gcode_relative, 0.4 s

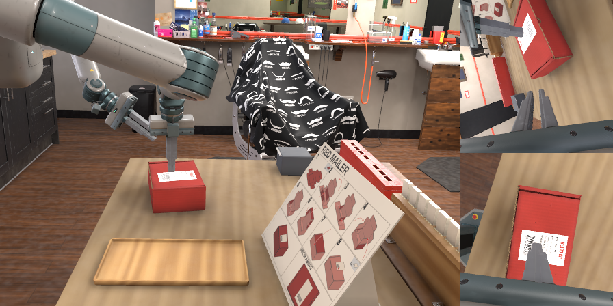R 464 153 106, 0 14 -99, 100 2 0, 0. L 423 363 151, 76 -35 -55, -50 23 -84, 13. Base. Camera 346 -1201 594, 21 93 -31, 98 -21 3

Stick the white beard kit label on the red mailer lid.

T1 G91 G1 X-11.7 Y-0.1 Z-23.0 A0.0 B-0.1 C-0.5 S0.0
T2 G91 G1 X-0.6 Y-0.4 Z0.4
